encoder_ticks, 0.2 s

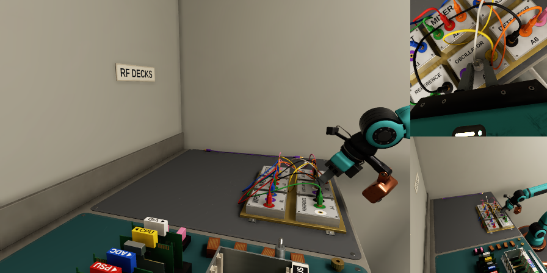R joints 4 -31 134 -18 43 -151, 463 -75 54, 54 -25 -80, -41 -91 1, 21. Base. Camera 520 740 342, 35 -92 -19, -93 -35 -1
2092,1700,3568,1842,2542,334,21,0,0,2048

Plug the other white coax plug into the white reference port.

2076,1673,3557,1842,2584,339,21,0,0,2048
